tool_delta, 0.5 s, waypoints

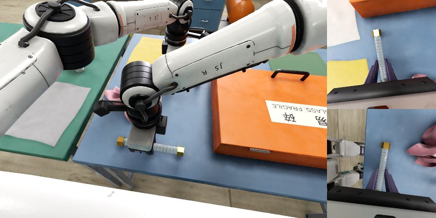R -39 439 171, -1 100 0, 17 0 99, 22. L 40 441 458, -1 100 0, -15 0 -99, 22. Base. Head 8 55. Camera 461, 0 82 57, 100 0 0

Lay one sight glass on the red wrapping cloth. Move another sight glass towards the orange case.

R484507436501499498495 L492508450499501500495 B500500500
